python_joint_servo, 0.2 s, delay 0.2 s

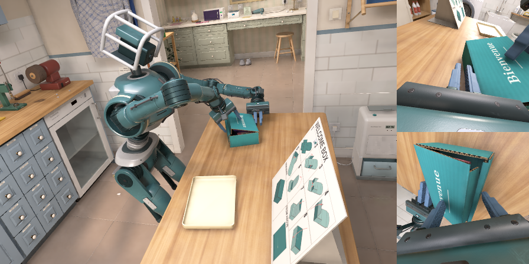R joints 117 18 -117 114 -94 43 153, 420 39 961, 29 37 -88, -73 -51 -45, 80. L joints 51 41 -53 79 -52 59 -76, 538 98 933, 8 -95 -31, -100 -9 -1, 11. Torso joints 363. Base. Camera 658 -1138 1607, -29 83 -49, 96 25 -15
right.servo_j([2.044, 0.321, -2.037, 1.997, -1.649, 0.755, 2.665])
right.gripper.move(0.080)
left.servo_j([0.894, 0.719, -0.934, 1.386, -0.910, 1.038, -1.326])
left.gripper.move(0.011)
torso.move(0.363)
base.move(0.000, 0.000, 0.000)

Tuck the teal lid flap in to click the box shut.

right.servo_j([2.035, 0.317, -2.044, 1.996, -1.671, 0.748, 2.677])
left.servo_j([0.895, 0.719, -0.936, 1.386, -0.912, 1.042, -1.325])
left.gripper.move(0.012)
